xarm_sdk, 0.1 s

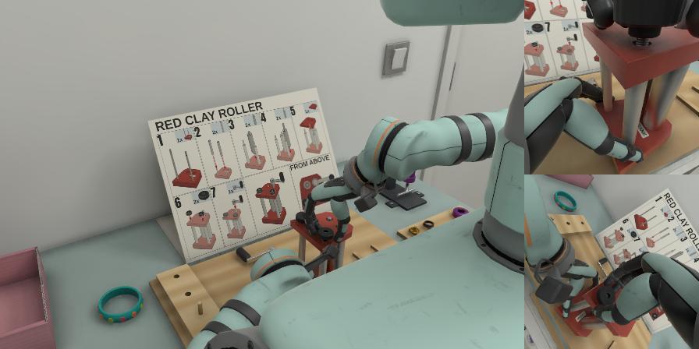R 398 -173 161, -2 -1 -100, 94 34 -2, 29, tips 11 18 104, 18 60 105, 3 59 106. L 435 -175 36, -1 -68 -74, -100 0 2, 76, tips 15 5 104, 19 -82 106, 5 -85 107. Base. Camera -91 240 614, 76 -45 -48, -51 -86 0
right.set_servo_cartesian([397.9, -173.0, 161.2, -178.9, 0.2, 110.0])
right.set_gripper_position(306)
right.move_thumb(11.4, 17.7, 104.3)
right.move_index(18.0, 59.8, 105.4)
right.move_middle(2.7, 58.8, 105.8)
left.set_servo_cartesian([434.7, -175.5, 36.4, 178.3, -42.6, -88.6])
left.set_gripper_position(801)
left.move_thumb(14.5, 5.3, 104.0)
left.move_index(18.8, -81.9, 106.5)
left.move_middle(4.8, -84.6, 106.7)
base.move(0.0, 0.0, 0.0)

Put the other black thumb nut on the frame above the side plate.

right.set_servo_cartesian([399.2, -172.7, 161.6, -179.3, -0.1, 137.4])
right.set_gripper_position(349)
right.move_thumb(12.4, 17.0, 104.3)
right.move_index(18.0, 62.1, 105.4)
right.move_middle(3.7, 62.4, 104.9)
left.set_servo_cartesian([435.6, -174.8, 32.9, 179.8, -41.9, -89.4])
left.set_gripper_position(647)
left.move_thumb(6.9, -40.2, 99.0)
left.move_index(18.2, -62.9, 108.8)
left.move_middle(4.8, -67.7, 106.4)
